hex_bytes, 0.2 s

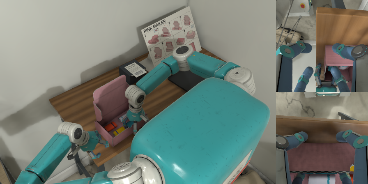R -16 1016 805, 0 100 -1, -100 0 6, 73, tips 0 -40 123, 39 0 123, 0 46 123, -45 0 123. L -172 947 641, 35 88 31, -94 34 11, 50, tips 0 32 123, 32 0 123, 0 -31 123, -32 0 123. Base. Camera 1841, 0 70 72, 100 1 0

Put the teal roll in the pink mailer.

80880485680080080098D8007507FF8BC8007FF80089985A7678008598008008008008008009AD800800800800800800800800800800800800800800800
